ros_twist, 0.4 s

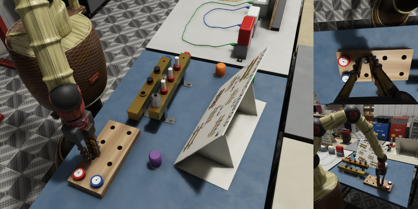R 467 -313 55, 0 0 -100, -16 99 0, 22. Base. Camera 1002 -612 859, -42 54 -73, 84 54 -8

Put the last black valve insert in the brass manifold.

twist: {linear: {x: 0.000, y: 0.064, z: 0.101}, angular: {x: 0.00, y: 0.00, z: 0.00}}
gripper: {position: 0.001}
cmd_vel: {linear: {x: 0.000, y: 0.000}, angular: {z: 0.000}}
